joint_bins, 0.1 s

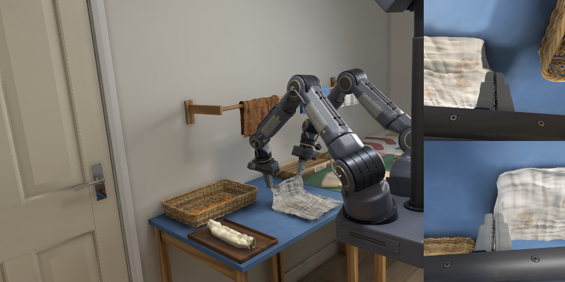R joints -17 51 -33 85 37 52 61, 554 -150 107, 6 39 -92, -100 1 -6, 2. L joints -31 54 -33 85 29 46 80, 550 67 109, 7 -26 -96, 100 1 7, 2. Torso joints 523. Base. Camera -476 1191 631, 76 -62 -20, -64 -76 -9

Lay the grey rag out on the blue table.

130 120 136 147 137 102 112 9 128 121 134 146 133 102 118 8 128 128 128 128
